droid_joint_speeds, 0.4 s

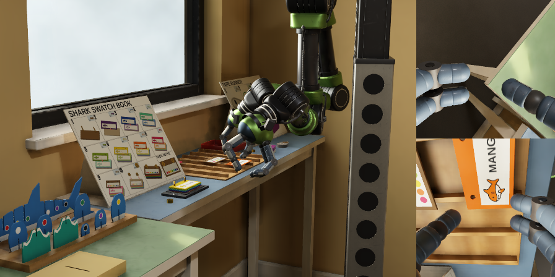R joints -49 -23 126 -38 -76 -112, 330 -41 822, 13 11 -99, -96 27 -10, 47, tips 0 -33 146, 12 32 146, -12 31 147. L joints 85 -13 125 44 -63 109, 197 641 908, 14 50 -85, 87 35 35, 27, tips 0 23 129, 12 -22 131, -12 -22 131. Torso joints 614. Base. Camera -15 2164 1270, 19 -97 -18, -98 -20 0

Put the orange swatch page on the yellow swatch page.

[0.19, -0.02, 0.05, 0.14, -0.14, -0.32, 0.62, 0.000, 0.000, 0.000, 0.000, 0.000, 0.000, 0.000, 0.000, 0.000, 0.00, 0.00, 0.00, 0.00, 0.00, 0.00, 0.78, 0.000, 0.000, 0.000, 0.000, 0.000, 0.000, 0.000, 0.000, 0.000, 0.000, 0.000, 0.000, 0.000]
